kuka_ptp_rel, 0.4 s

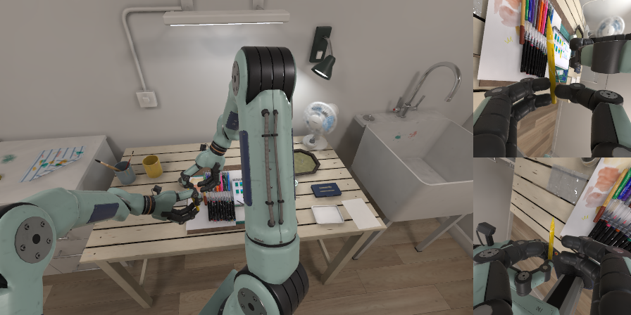R joints 7 20 -35 115 20 62 29, 480 -385 191, 22 52 -83, -32 -76 -56, 27, tips 0 -25 159, 15 24 160, -15 24 161. L joints -45 64 -13 90 58 60 32, 433 -348 158, -32 -75 -58, -23 -53 82, 4, tips 0 15 158, 15 -11 160, -15 -11 159. Torso joints 496. Camera 22 -66 838, 46 -58 -67, -78 -62 0

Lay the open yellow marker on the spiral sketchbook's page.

R: PTP_REL {A1 0.12, A2 0.73, A3 0.49, A4 0.45, A5 1.33, A6 -1.01, A7 -0.53}
R: GRIP(27.0)
L: GRIP(0.0)
